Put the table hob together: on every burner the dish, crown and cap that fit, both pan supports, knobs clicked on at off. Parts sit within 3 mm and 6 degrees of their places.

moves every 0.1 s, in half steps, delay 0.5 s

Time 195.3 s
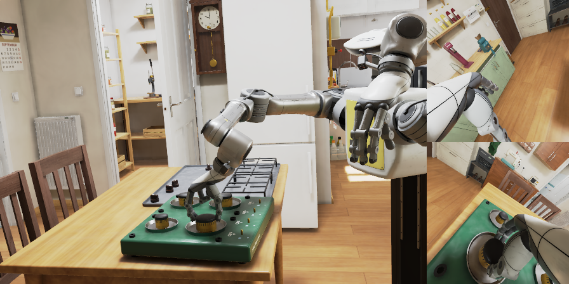C510 R485610556501600498408502539057t512513634i525585635m507585635r489547560e532539629 L572547457500600501570499572104t509510633i525388635m506387635r489387631e680500491

hold
hold
Rr500500501
hold
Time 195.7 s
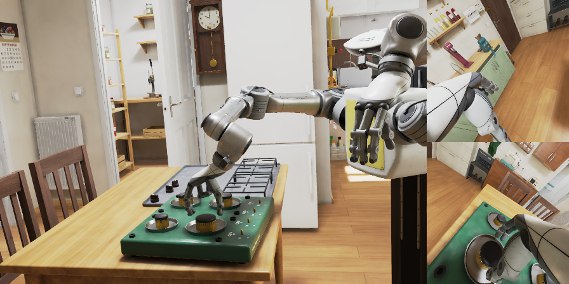C510 R485605556501600498408501539076t511505634i526596636m507596635r489544568e532536630 L572547457500600501570499572104t509510633i525388635m506387635r489387631e680500491

Rt500499500i499502500m500497499
Rt499495501i497506501m499478492
Rt498490500i493511500m499460475
Rt498488499i493511499m500458459
Ri495507498m500474460
Rm501491473
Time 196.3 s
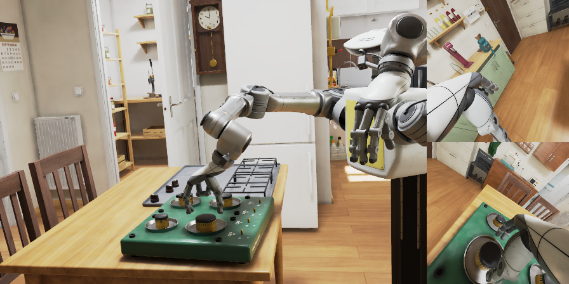C510 R485605556501600498408502539077t511504634i525598636m507596635r489543571e532536629 L572547457500600501570499572104t509510633i525388635m506387635r489387631e680500491

hold
Ri499501500m501500494
Rm500500497
Rt500502501i499498501
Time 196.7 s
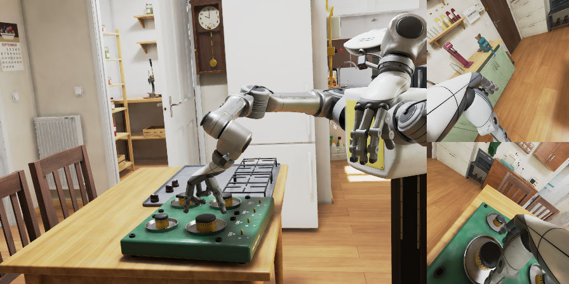C510 R485605556501600498408502539072t509492634i518610635m506551601r489543571e532536629 L572547457500600501570499572104t509510633i525388635m506387635r489387631e680500491

R503492505t501505500i500491501
R506480510t501508500i500489501
R511470526500504500500t502510500i500489500
R518466548500508500500i500491500
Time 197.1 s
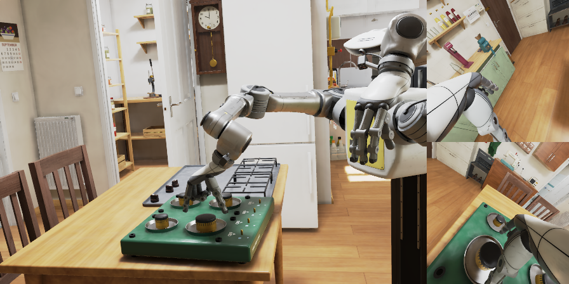C510 R485605556501600498408502539073t509490633i516612634m507547580r489543571e532536629 L572547457500600501570499572104t509510633i525388635m506387635r489387631e680500491

R524470570500512500500i500490500
R530474587502514499500t500502499i500490500
R535480598502516499500t501505500i500490500
R535486603502516499500t501508500i500490500
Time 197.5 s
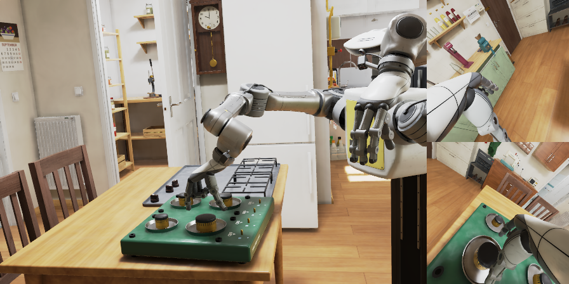C510 R486601558501600498408501540059t510498635i516600635m506547580r489543571e531533632 L572547457500600501570499572104t509510633i525388635m506387635r489387631e680500491

R535492603502516499500t502510500i500495500
R535496603503516498500t502511500i500496500
R535498603503518498500t502510500
R535500603503518498500t500501500i500495500
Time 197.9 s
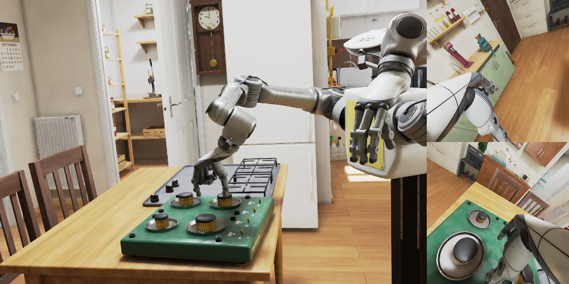C510 R491596575500600498412501548047t511504634i516587636m506547580r489543571e526526648 L572547457500600501570499572104t509510633i525388635m506387635r489387631e680500491

R537502602503518498500t500508499i501487498m500500498r500500498
R537504602503516498500t500499500i499500500m500500501r501500500
R537506602502516499500t500502500i499504500m500500501r500500501
R535508603502518499500t500500501r500500501e514478571
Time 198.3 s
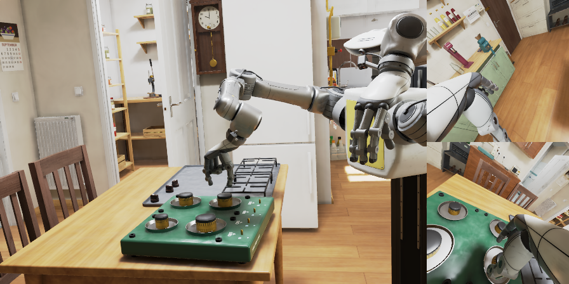C510 R497595594499600498418501557033t513515634i516582636m506547580r489543571e524522661 L572547458500600501570499572104t509510633i525388635m506387635r489387631e680500490

R535510603503518498500t500502500e519476568
R536510600502516496500i500501500e519490573
R536514600501516497500
R536516600502518499500
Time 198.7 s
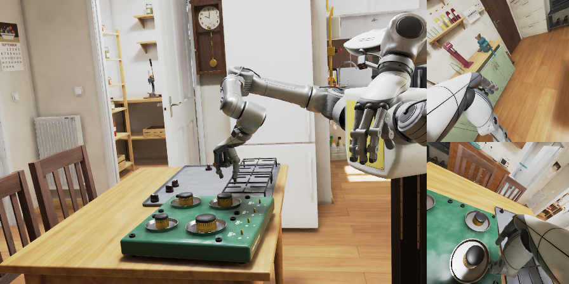C510 R505596618499600498426500567027t513519634i516578635m506547580r490543571e524520683 L572547458500600501570499572104t509510633i525388635m506387635r489387631e680500490

R538518599503518498500
R537520597503516498500
R535524598502516499500
R535526598502516499500
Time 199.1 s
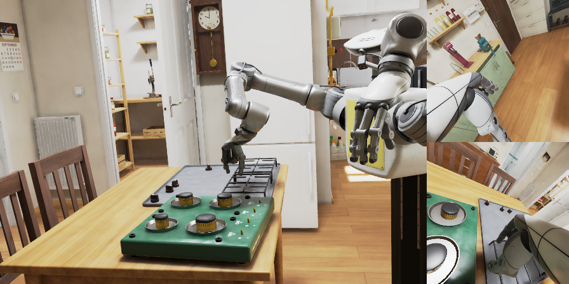C510 R511598637500600499433501575026t514521634i516580635m506547580r489543571e528516695 L572547458500600501570499572104t509510633i525388635m506387635r489387631e680500490

R534532592502516499500e537512567
R531538580503514501500
R524540561503510501500
R514538538502506499500
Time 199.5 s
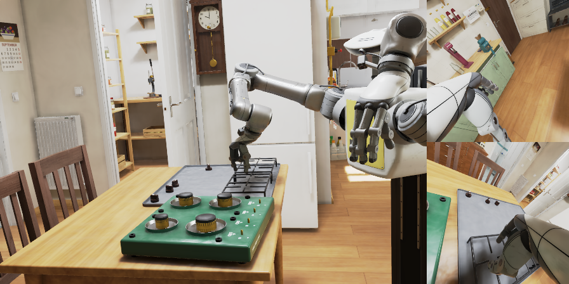C510 R519603661500600499444501583026t514521634i516580635m506547580r489543571e535519717 L572547458500600501570499572104t509510633i525388635m506387635r489387631e680500490

R509530518502504499500
R506520506
R504510500
R502502499
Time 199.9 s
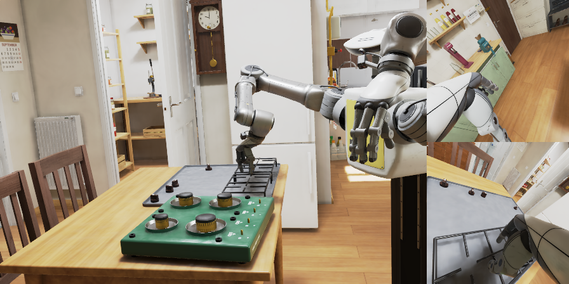C510 R524610677500600500452500588026t514521634i516581635m506547580r489543571e541521728 L572547458500600501570499572104t509510633i525388635m506387635r489387631e680500490

hold
hold
hold
hold
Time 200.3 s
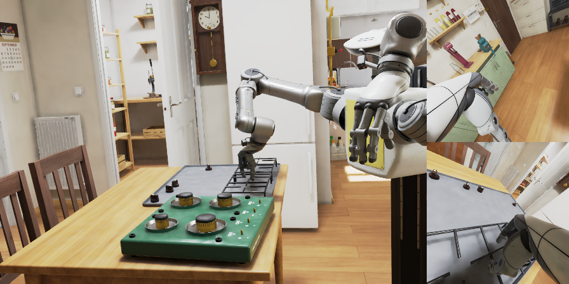C510 R525616681500600500454500589026t514521634i516581635m506547580r489543571e542524731 L572547458500600501570499572104t509510633i525388635m506387635r489387631e680500490

R502498496
R503498493
hold
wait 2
R502512499t501503500i500497500
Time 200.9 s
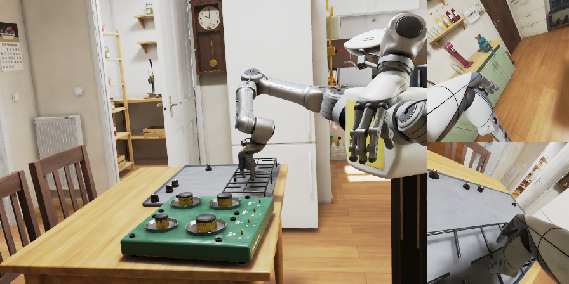C510 R525616681500600500454500589026t514521634i516581635m506547580r489543571e541525731 L572547458500600501570499572104t509510633i525388635m506387635r489387631e680500490

R502524499t501504500i500495500
R502536499
R502542499t501504500i500495500
R503536498i500495500
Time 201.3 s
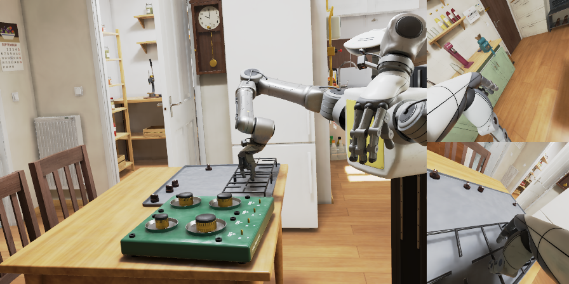C510 R525616680500600500454500589026t514521634i516581635m506547580r489543571e541525731 L572547458500600501570499572104t509510633i525388635m506387635r489387631e680500490

R503524498t501503500i500495500
Rt501503500i500495500
R503502501t501503500i500495500
Rt501503500i500495500
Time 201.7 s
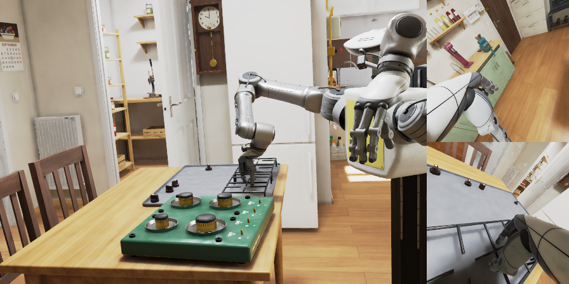C510 R525623680500600500454500589020t514525634i517576635m506547580r489543571e538529729 L572547458500600501570499572104t509510633i525388635m506387635r489387631e680500490

Rt500503500i500495500
Rt500503500i500495500
Rt500503500i500495500
Rt501504500i501494500
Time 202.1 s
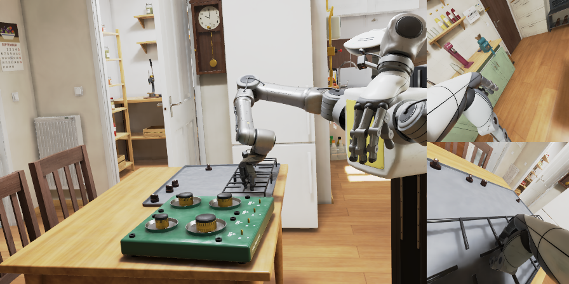C510 R525627680500600500454500589014t515529634i517570636m506547580r489543571e537531728 L572547458500600501570499572104t509510633i525388635m506387635r489387631e680500490

Ri501494500
Rt501504501i501494500
hold
Rt501504500i500498499
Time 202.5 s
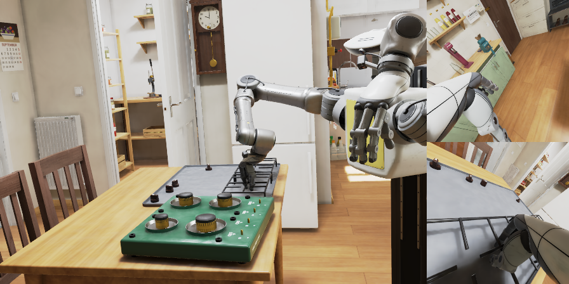C510 R525627680500600500454500589006t516533634i517563636m506547580r489543571e537531728 L572547458500600501570499572104t509510633i525388635m506387635r489387631e680500490

Rt501506500i500499499
Rt501506500i500500499
Rt500506498i501492498
Rt502517493i504481493m500500497r500500497
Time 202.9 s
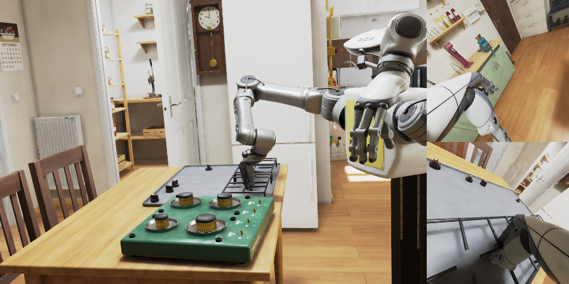C510 R525627680500600500454500589000t516537635i518559637m506547580r489543571e537531728 L572547458500600501570499572104t509510633i525388635m506387635r489387631e680500490

Rt503526488i505473487
R502492499t503527488i506473486m500500497r500500497
R502484499t503527488m500500497r500500497
R502476499t503527489m500500497r500500497
R503472498t503527488i505475487m500500497r500500497
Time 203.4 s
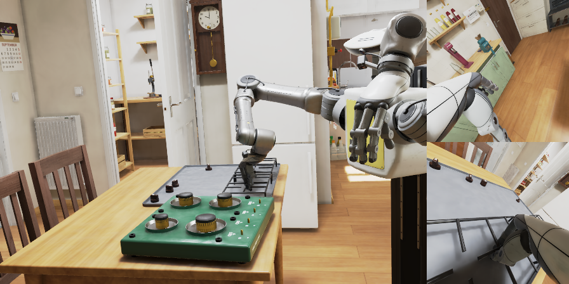C510 R525627680500600500454500589000t517541634i518554635m506547579r489544571e537531728 L572547458500600501570499572104t509510633i525388635m506387635r489387631e680500490

R503474498t503527488m500500497r500501497
R501482497t502526488m500500497r500501497
R501490497t502526488m500500497r500501497
Rt502526488m501500497
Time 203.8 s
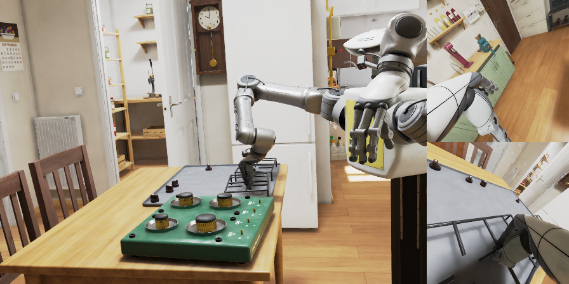C510 R525625680500600500454500589000t517542634i518552635m506547575r489544567e538531728 L572547458500600501570499572104t509510633i525388635m506387635r489387631e680500490

Rt502526489m501501497r500501498
Rt502525489i505473486m500501498
R503492498t502525489r500502499
R503480498t502526489
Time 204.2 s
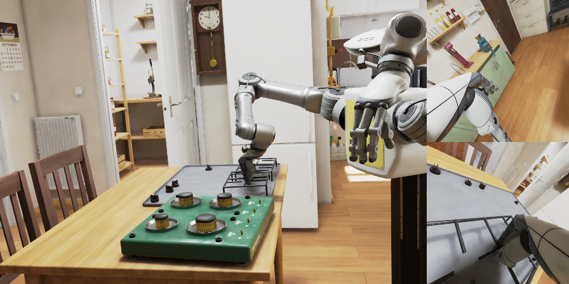C510 R525622680500600500454500589000t517543633i518553635m506547572r489545563e539528730 L572547458500600501570499572104t509510633i525388635m506387635r489387631e680500490

R500466496500498500500t502526489
R495448484500494500500t502526489e508470497
R487434468500490500500t503526488e502462485
R478428445500482500500t503526488e493462469
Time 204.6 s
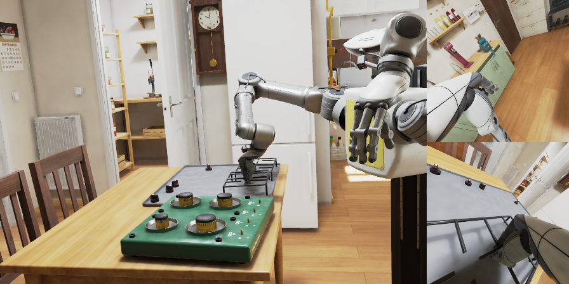C510 R525621680500600500454500589000t517543633i519553635m507548568r489546560e539528729 L572547458500600501570499572104t509510633i525388635m506387635r489387631e680500490

R465428425501474502500t503526488e483464454
R458436413501470502500t502526489e477470444
R456448407501468502500t502525489e473476437
R455458405501468502500t502525489e472482435
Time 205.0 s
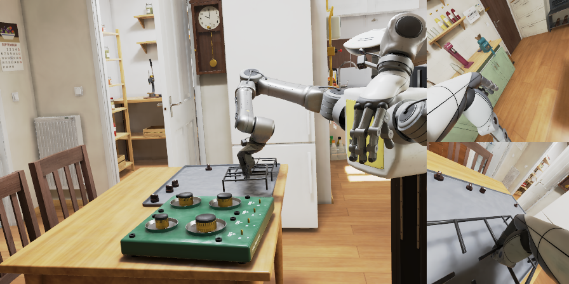C510 R524612677500600500450500587000t517543633i519553635m507548568r489547560e540522729 L572547458500600501570499572104t509510633i525388635m506387635r489387631e680500490

R453466402500466500500t503526489e473488434
R452472400498464501500t503526489e476492435
R453476397499464503500t503526488e475496433
R453480397499464503500t503526488e478500434
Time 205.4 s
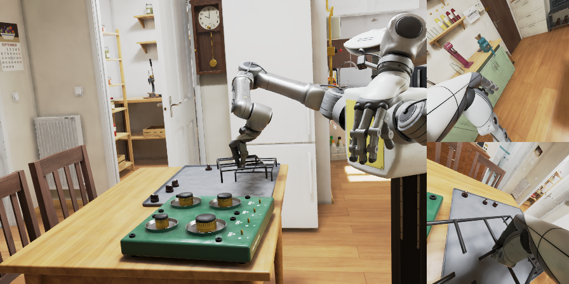C510 R516600662500600501436499577000t517543633i519553635m507548568r489547560e538517721 L572547458500600501570499572104t509510633i525388635m506387635r489387631e680500490

R451484398499464503500t503526488e479504435
R450488397498464504500t503526489e480510437
R451492398498464504500t503525489e481514439
R451496398498464504500t503525489e483518438
